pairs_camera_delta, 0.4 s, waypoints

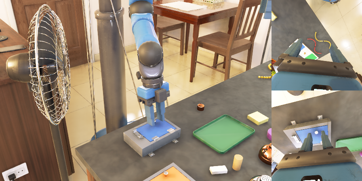R 66 94 880, 11 92 39, 80 -31 51, 32. L 542 -325 1114, 2 87 49, 22 -48 85, 94. Base. Camera 571, -2 -87 -49

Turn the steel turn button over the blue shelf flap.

R: position x=-44 y=+0 z=-28 rotation rx=+4.5 ry=+1.2 rz=+4.0 | L: position x=+0 y=+0 z=+0 | base forward=+0 left=+0 turn_left=+0.0
